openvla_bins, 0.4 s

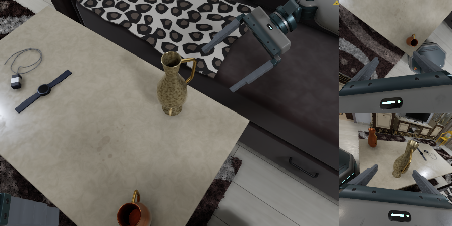R 139 -124 634, -76 56 32, -49 -83 27, 128. L -228 152 307, 2 45 89, 99 -16 6, 128. Camera 1206, -2 -45 -89

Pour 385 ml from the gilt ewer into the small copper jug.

110 143 168 99 126 167 255 128 128 128 128 128 128 255
